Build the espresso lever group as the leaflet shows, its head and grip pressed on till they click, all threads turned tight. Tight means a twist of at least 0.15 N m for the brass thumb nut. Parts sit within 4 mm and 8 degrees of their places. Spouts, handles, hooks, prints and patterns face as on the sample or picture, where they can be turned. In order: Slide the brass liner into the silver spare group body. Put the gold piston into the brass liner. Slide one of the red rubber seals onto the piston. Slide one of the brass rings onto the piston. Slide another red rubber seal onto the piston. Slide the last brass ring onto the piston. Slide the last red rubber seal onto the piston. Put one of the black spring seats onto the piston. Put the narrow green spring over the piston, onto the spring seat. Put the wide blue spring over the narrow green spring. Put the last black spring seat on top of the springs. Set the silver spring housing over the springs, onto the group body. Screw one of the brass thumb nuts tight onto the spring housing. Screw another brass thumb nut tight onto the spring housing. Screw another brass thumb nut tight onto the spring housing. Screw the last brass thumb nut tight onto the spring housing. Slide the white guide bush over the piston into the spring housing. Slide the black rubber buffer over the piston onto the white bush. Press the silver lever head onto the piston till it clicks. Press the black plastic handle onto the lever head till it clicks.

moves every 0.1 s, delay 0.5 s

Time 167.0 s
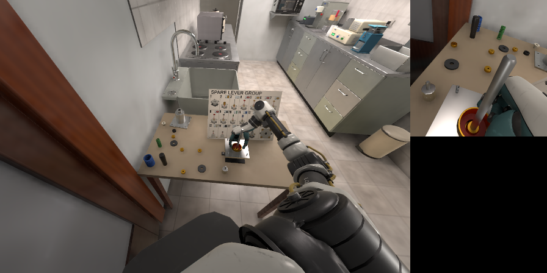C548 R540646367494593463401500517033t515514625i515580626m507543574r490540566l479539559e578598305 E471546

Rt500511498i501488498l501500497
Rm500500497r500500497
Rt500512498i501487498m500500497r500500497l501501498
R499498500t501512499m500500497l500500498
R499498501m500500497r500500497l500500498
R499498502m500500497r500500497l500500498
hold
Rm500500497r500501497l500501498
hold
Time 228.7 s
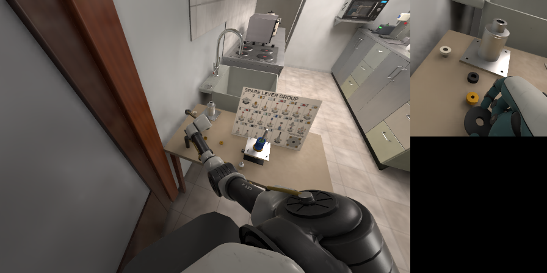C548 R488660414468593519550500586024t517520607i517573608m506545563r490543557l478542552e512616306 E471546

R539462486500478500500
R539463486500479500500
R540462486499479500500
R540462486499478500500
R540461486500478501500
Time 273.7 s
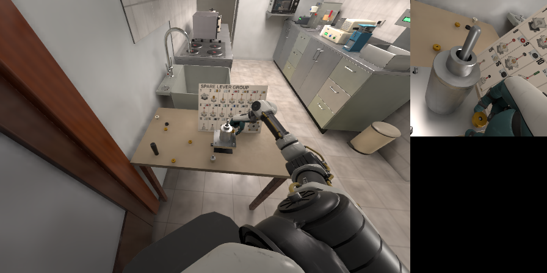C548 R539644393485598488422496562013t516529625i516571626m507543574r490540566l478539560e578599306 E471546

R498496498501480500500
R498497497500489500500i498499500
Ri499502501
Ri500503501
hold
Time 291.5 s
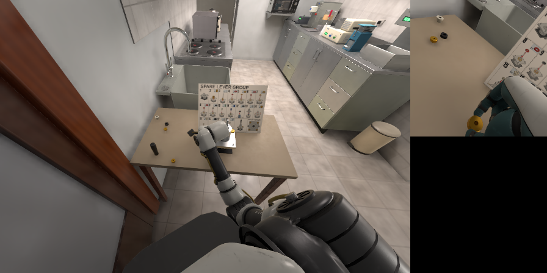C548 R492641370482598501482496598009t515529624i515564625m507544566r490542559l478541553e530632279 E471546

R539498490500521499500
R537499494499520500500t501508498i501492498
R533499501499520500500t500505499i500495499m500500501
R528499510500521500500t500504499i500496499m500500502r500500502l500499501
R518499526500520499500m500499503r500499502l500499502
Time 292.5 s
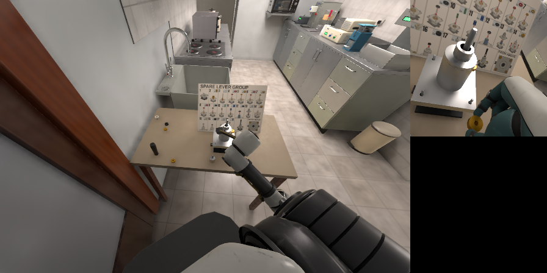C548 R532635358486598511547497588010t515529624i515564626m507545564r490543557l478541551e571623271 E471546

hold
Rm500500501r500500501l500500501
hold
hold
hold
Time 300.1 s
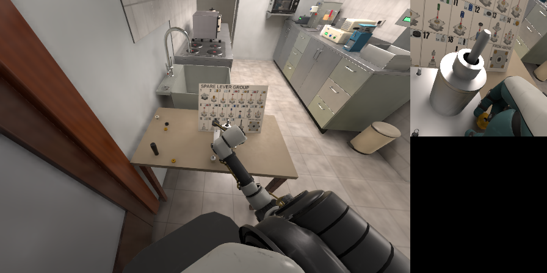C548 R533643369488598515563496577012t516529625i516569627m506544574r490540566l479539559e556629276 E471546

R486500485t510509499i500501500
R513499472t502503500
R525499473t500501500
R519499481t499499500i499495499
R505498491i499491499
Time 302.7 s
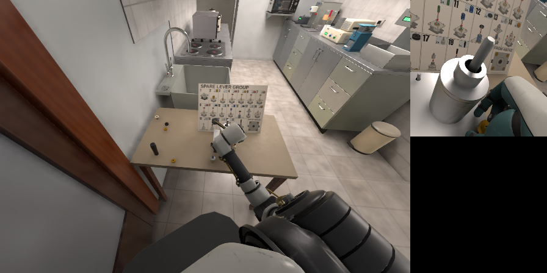C548 R532644373489598514564497577011t516528624i515565626m506544574r490540566l479539559e552629280 E471546

R469498514
R478499498t512505501
R503500482t509505500
R524499474t502502500
R528498485t499500500
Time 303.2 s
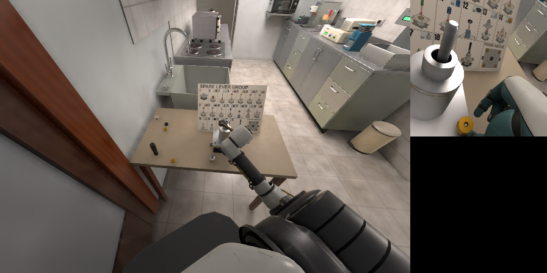C548 R537644372489598514564497577012t509527624i515565626m506544574r490540566l479539559e563625278 E471546

R520499499
R495498518
R474499525
R469498514
R477499499t512504500
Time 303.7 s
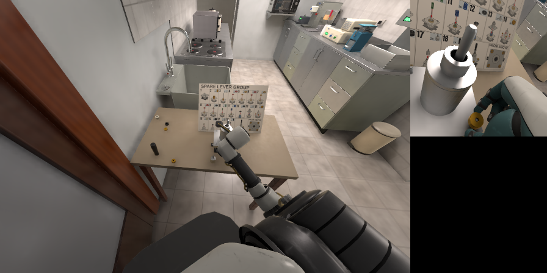C548 R537644368489598514563496577011t516529625i516568626m506544574r490540566l479539559e560627275 E471546

R503500482
R524499474t502501500
R529498485t499500500
R520499499
R494498518
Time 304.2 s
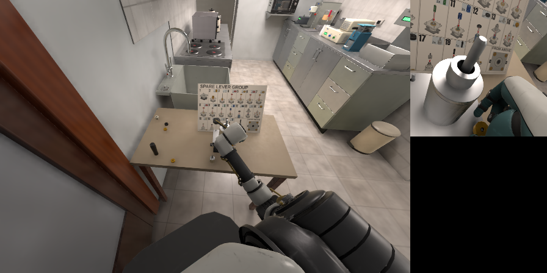C548 R532643374488598514563497577013t512527625i515565626m506544574r490540566l479539559e554628281 E471546

R474498525
R469498514
R477499499t512503501
R503500483t509504500
R524499475t502501500
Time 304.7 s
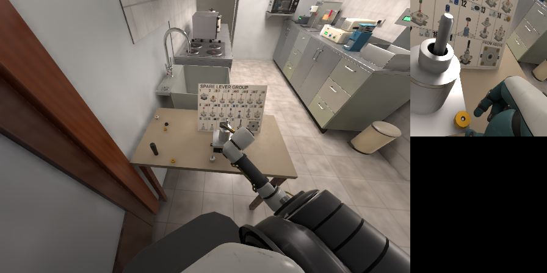C548 R539644370488598514563496577010t515529624i515565626m506544574r490540566l479539559e566624276 E471546

R528498485t499500500
R520499499
R495497518t499500500
R474499525
R469499514
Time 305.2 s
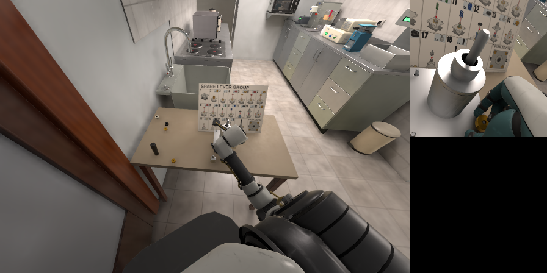C548 R534644370488598514563496577012t516528625i516567626m506544574r490540566l479539559e555629277 E471546

R476499501t512504500
R494499491
R506498487t502501500
R510498486t499500500
R506498486
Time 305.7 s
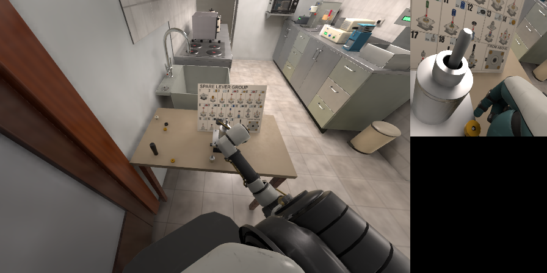C548 R534644374489598513564497577016t504523624i515565626m506544574r490540566l479539559e558626280 E471546

R503499488i499498499
hold
Ri499492498
Ri499490497
Ri499489497
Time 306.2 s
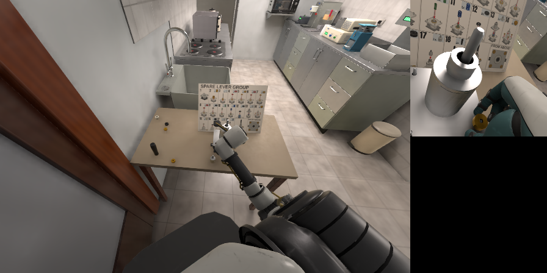C548 R533644370488598514563496577012t516528624i516568626m506544574r490540566l479539559e555628277 E471546

R505500498499496499500t500497500i497491497
R509500503499485499500
R510499505499477499500i498492497
R507498503500473499500i498494498
R502498502500472500500i499496499
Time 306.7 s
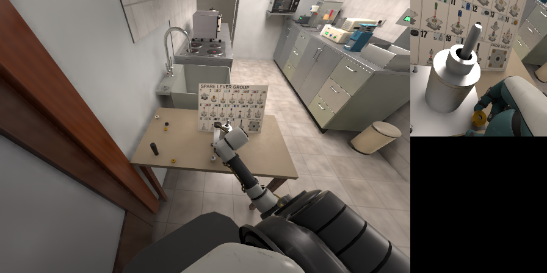C548 R533644368488598515563496578014t515529624i517572626m506544574r490540566l479539559e557628274 E471546

R499498501500471500500i498498500
R498498501500471500500i498500500
R498498500500471501500i498501500
R499498500500477501500i499503501
R499498500i500504501
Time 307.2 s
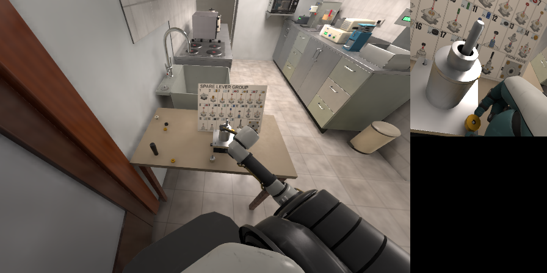C548 R536644371485598510535496594013t515526624i515564624m506543574r490540566l479539559e574619277 E471546

hold
hold
R498499500500500500500
R499499500
hold
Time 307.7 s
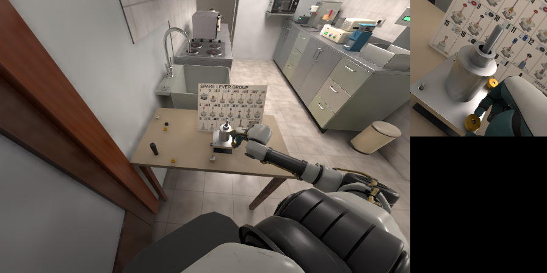C548 R535644371483598502492496600014t515526624i515566625m506544574r490540566l479539559e598591283 E471546

hold
Rt500505500i500496500
hold
Ri500496500
Rt500499500i500496500
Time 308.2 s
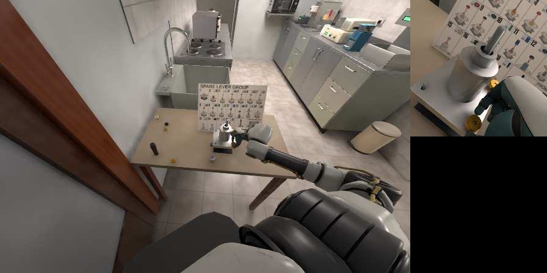C548 R535644371482598502491496600015t515526624i515568625m506544574r490540566l479539559e599590284 E471546

Ri500496500
Rt501508498i501494498
Rt502522493i503481493m500500497r500501498l500500498
Rt503527491i504478491r500500497l501500497
Ri504478491m500500497r500500497
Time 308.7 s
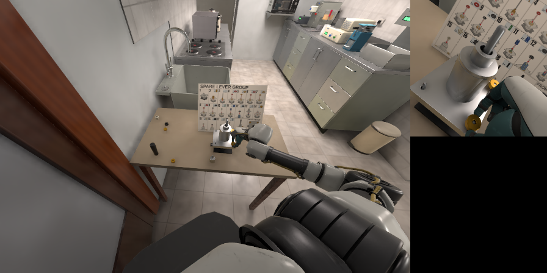C548 R535644371482598502491496600011t515528625i515564625m506544574r490540566l479539559e599589284 E471546

Rt503526491i504476490m500500497r500500497l501501497
R498498500500501500500t504529488i504472487m500500497r500500497
R497498499500506500500t505533485i504468484m500500497r500500497l500500498
R496498499500512500500t506537483i504465481m500500497r500500497l500500498
R496498499500516500500t507540480i506462478m500500497l500500498
R497498499500517500500m500500497r500501497l500501498
R498498499500517500500t511540479m500500497l500501498
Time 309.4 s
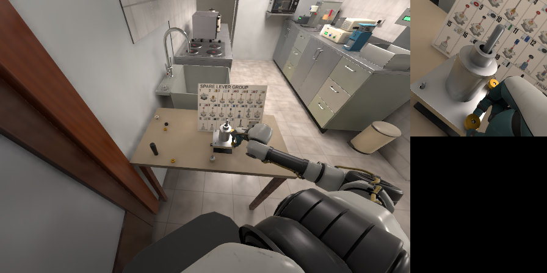C548 R535644371482598502491496600007t514531624i517562625m506544570r490540562l479539556e599589284 E471546

R498498499501517500500
R498498499501518500500
R498498499500518500500t516538480m500501499r499501499l500501499
R498499499500518499500
R498498499500518499500
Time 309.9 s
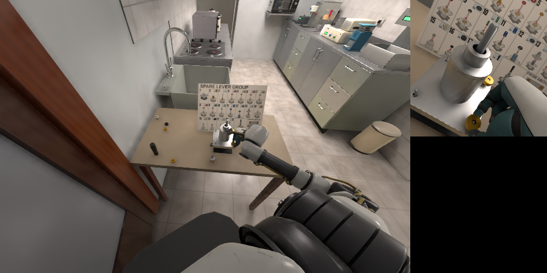C548 R535644371483598505510497599005t510532623i516561625m507544566r490540558l479540553e591603280 E471546

R498498499500518500500t519538480r500502499
R498498499500518500500
R499498498500518499500t515537481
R498498498500518499500
R498498498500519500500
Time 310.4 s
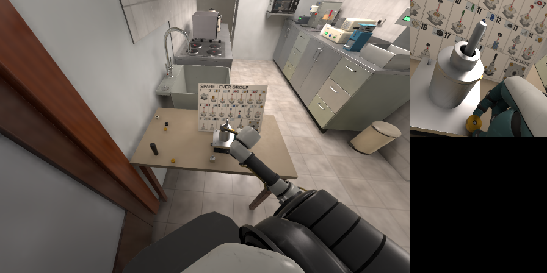C548 R535644371485598510539497592004t506534622i517561625m507545563r490542556l478542551e575619277 E471546

R499498497500518500500
R499498496500518500500t520532484
R499498496500518499500
R499497495499518499500
R499497495499518500500
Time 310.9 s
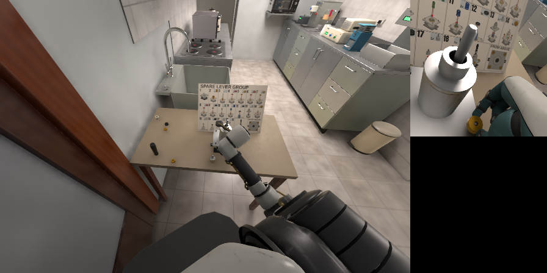C548 R535644371489598514564496577000t500538620i517560625m507545563r490543555l478542551e558627277 E471546

R498497494499518500500t521526487i505467479
R497498493499517500500t519517492i505469480
R497498492499511500500
R497497492499505500500
hold
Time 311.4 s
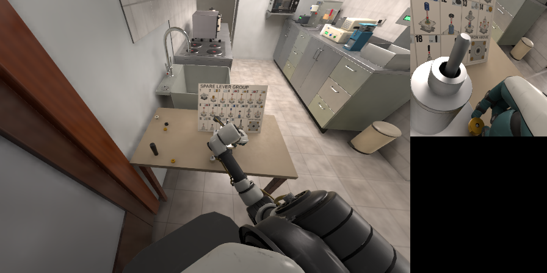C548 R535644371493598517584496555000t497544617i518557624m507545563r490543555l478542551e545630280 E471546

hold
R497497492499489500500t516512495i504471481
R498497493499476500500t514505500i502479488m500500502r500499502l500499501
R499498493499469500500t512488507i499497498m500497505r500498507l501498505
R499498493500468500500t512475510i497512502m500498507l500499506
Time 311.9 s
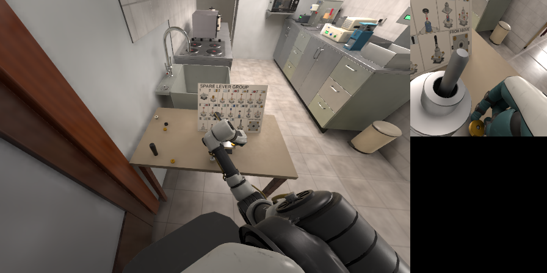C548 R535644371497598518593496536000t499555613i519554623m507546562r490543555l478542551e538630283 E471546

R499498495500468500500t512471510i497513502m500498510r500498508l501498507
R497499497500468501500t512467510i497512501
R496502501499467501500t514465509i499505501m500500505
R497504501499467501500t516468506i499500500l500500501
R498502502500468500500t513482502i500498500
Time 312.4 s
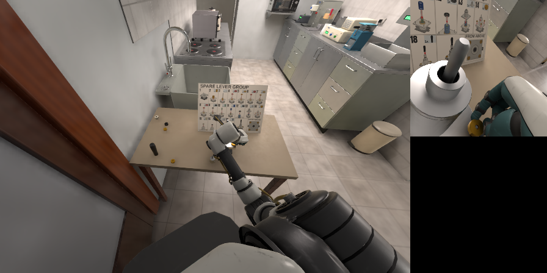C548 R535644371493598516582496558000t500553614i518556624m507546564r490542558l478541552e546630279 E471546

R499499501500468500500t500504500
R499498500500468501500t494512499
R499498500500470501500t494512499
R499498500500480501500
hold
